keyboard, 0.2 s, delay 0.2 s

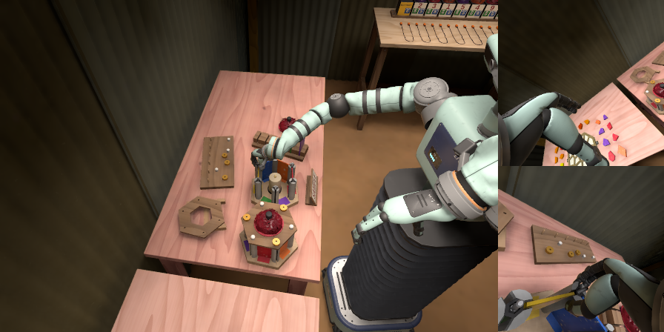R 6 996 863, 1 100 0, -61 0 79, 24, tips 13 19 105, 20 56 106, 5 56 105. L 208 458 248, 0 100 0, 100 0 4, 81, tips 13 10 103, 18 -89 104, 3 -90 105. Base. Camera 1987, -3 76 66, 100 3 0

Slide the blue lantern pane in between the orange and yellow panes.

R> z13 thumb 0 -4 0 index 0 5 0 middle 0 5 0
